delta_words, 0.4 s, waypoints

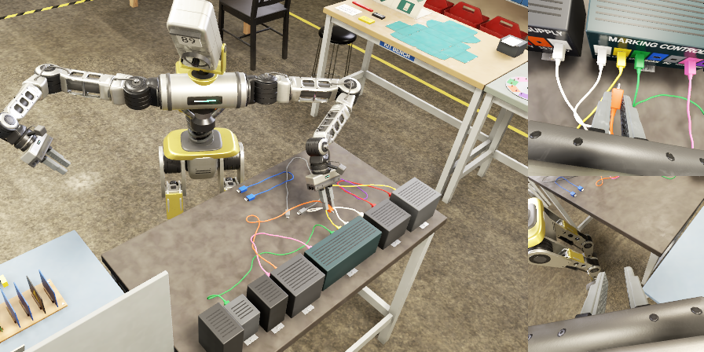R -549 1059 1226, 70 71 1, 1 0 -100, 26. L 311 1188 1255, 28 86 -42, -83 0 -57, 15. Base. Camera 1289, 5 65 76, 100 -8 0

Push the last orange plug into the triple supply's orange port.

R right 0 L right 113 down 24 away 65 ccw 7 close 15
